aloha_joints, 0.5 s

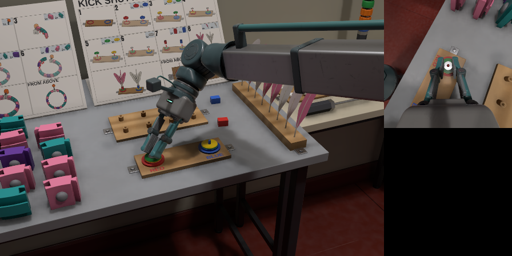R joints -23 76 179 159 46 -83 77, 691 443 42, -32 64 -70, 89 45 0, 18. Torso joints 691. Base. Camera -84 603 585, 81 -26 -53, -33 -94 -3
[-0.396, 1.318, 0.179, 0.159, 0.796, -1.440, 1.343, 0.19, 0.691, 0.000, 0.000, 0.000]

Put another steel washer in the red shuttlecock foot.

[-0.396, 1.317, 0.179, 0.159, 0.796, -1.439, 1.343, 0.34, 0.691, 0.000, 0.000, 0.000]
